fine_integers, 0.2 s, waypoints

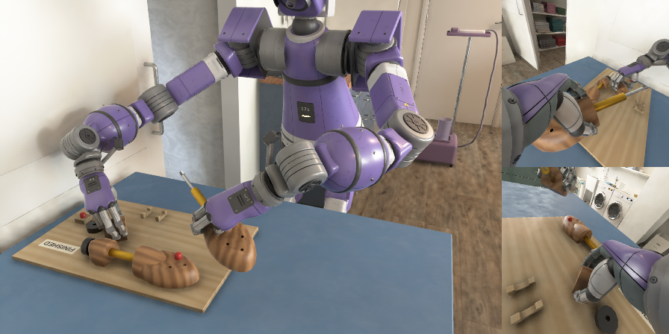R 586 -254 35, -19 19 -96, 71 70 0, 50, tips 15 13 124, 24 78 125, 6 79 125, -10 40 62. L 594 28 139, -39 -54 -74, -85 51 8, 55, tips 14 -11 124, 24 -80 125, 7 -82 125, -10 -43 55. Base. Camera 1166 415 559, -80 -43 -41, -47 88 -1
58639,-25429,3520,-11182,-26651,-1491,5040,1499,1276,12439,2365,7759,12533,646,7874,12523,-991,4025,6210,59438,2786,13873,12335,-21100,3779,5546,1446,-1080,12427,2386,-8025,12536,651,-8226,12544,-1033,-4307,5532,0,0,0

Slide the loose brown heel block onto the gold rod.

58620,-25424,3543,-11181,-26654,-1494,3540,1627,3635,12042,2258,6512,12340,642,6598,12225,-991,4024,5910,59431,2807,13987,12332,-21096,3786,4073,2184,-6691,10215,2037,-4821,11725,599,-5423,11596,-1031,-4314,5533,4,1,0
